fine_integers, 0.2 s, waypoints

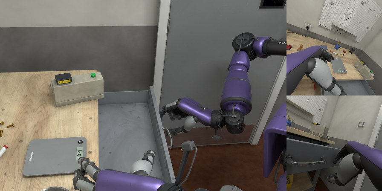R 652 86 766, 59 32 -74, 80 -13 59, 35, tips 26 38 218, 25 122 219, 11 76 130, -17 70 115, -37 69 105. L 501 608 1104, 62 -61 -49, -67 -74 7, 168, tips 26 19 216, 37 -182 218, 7 -183 219, -22 -184 213, -49 -181 180. Camera 117 1032 1817, 45 -63 -63, -79 -61 5
65245,8550,76643,19673,19324,10285,3495,2601,3790,21803,2527,12188,21857,1132,7623,12967,-1712,7046,11524,-3696,6858,10469,50121,60776,110366,22599,-8211,12777,16800,2625,1850,21620,3684,-18239,21830,698,-18298,21924,-2191,-18397,21275,-4912,-18077,18001

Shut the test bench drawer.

71525,14976,76215,19005,19011,11662,3886,2611,3804,21805,2759,13006,22065,1110,7662,13022,-1723,7042,11529,-3644,6866,10478,50132,60773,110305,22543,-8211,12788,16800,2624,1850,21620,3685,-18238,21830,698,-18297,21924,-2193,-18396,21275,-4914,-18076,18001
